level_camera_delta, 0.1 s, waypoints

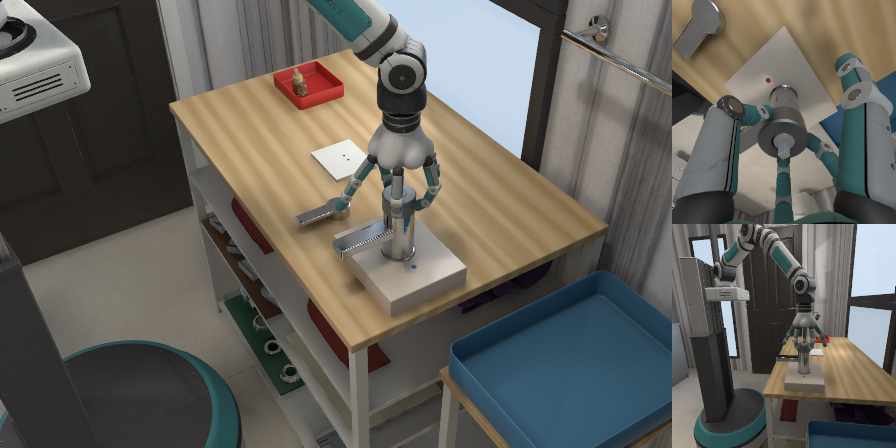R 76 772 966, 0 100 0, 46 0 -89, 50, tips 0 -32 145, 89 -29 145, 18 27 145, -21 28 146, -96 -31 142. Base. Camera 937, -3 65 76, 100 4 0

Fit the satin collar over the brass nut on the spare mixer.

R498511500500500500486t500533480i500500500m481475483r520471481l500500500 B500500500
